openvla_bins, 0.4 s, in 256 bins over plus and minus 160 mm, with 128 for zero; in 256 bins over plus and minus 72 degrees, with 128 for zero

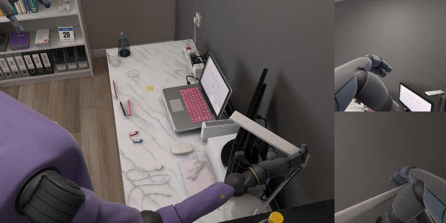R 375 113 984, 56 -57 60, 75 6 -65, 83, tips 17 -11 104, 26 92 106, 7 92 106. L -361 -256 843, 75 62 23, -58 78 -23, 83, tips 17 11 104, 26 -92 107, 7 -92 107. Camera 1286, 0 -69 -73

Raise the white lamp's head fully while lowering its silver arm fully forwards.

119 122 131 138 118 139 255 128 128 128 128 128 128 128 128 128 128 128 128 128 128 128 255 128 128 128 128 128 128 128 128 128
